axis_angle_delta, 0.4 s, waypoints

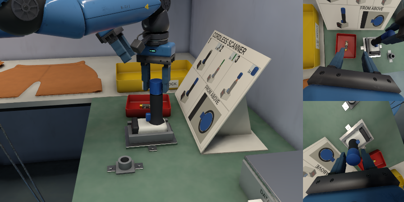R 552 25 164, 0 0 -100, -83 56 0, 47. L 502 193 215, 51 -20 -84, -36 -93 0, 54. Base. Camera 377 -628 427, 22 88 -42, 97 -24 -1

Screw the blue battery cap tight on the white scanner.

right position: 0.0 0.0 0.1; rotation: -0.01 0.00 1.00 51.2
left position: 0.0 0.0 0.0
base: 0.0 0.0 0.0
